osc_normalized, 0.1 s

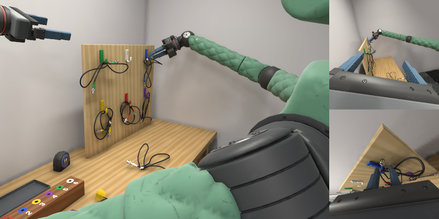R 1051 -431 438, 62 63 -46, 26 -72 -64, 25. L 709 243 538, 18 -98 -7, -94 -15 -31, 110. Base. Camera -21 514 522, 69 -67 -27, -69 -72 5

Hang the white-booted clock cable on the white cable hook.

[-0.020, -0.015, 0.016, 0.002, 0.002, -0.015, 0.48, 0.000, 0.000, 0.000, 0.000, 0.000, 0.000, -1.00, 0.000, 0.000, 0.000]
